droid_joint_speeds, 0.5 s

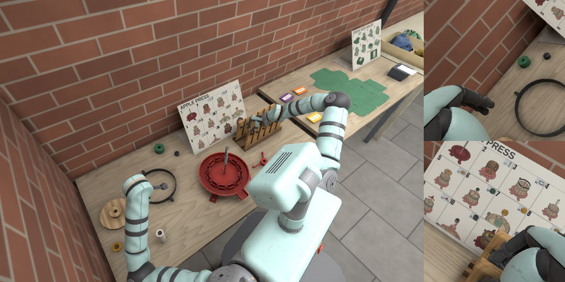R joints -29 127 -4 103 0 7 141, 460 -472 156, 7 29 -95, 98 -22 0, 7, tips 13 28 104, 18 47 106, 3 48 105. L joints 56 35 -9 112 98 -136 76, 528 167 270, -3 -4 -100, -94 34 1, 81, tips 13 10 103, 18 -89 104, 3 -90 105. Torso joints 219. Base. Camera 63 346 1092, 41 -50 -76, -75 -66 3

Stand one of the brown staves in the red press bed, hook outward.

[1.07, -0.12, -0.94, 0.23, -0.29, 0.56, -0.70, 1.00, 0.000, 0.000, 0.000, 0.000, 0.000, 0.000, 0.000, 0.000, 0.000, 0.00, 0.00, 0.00, 0.00, 0.00, 0.00, 0.00, 0.00, 0.000, 0.000, 0.000, 0.000, 0.000, 0.000, 0.000, 0.000, 0.000, 0.000, 0.000, 0.000, 0.000]
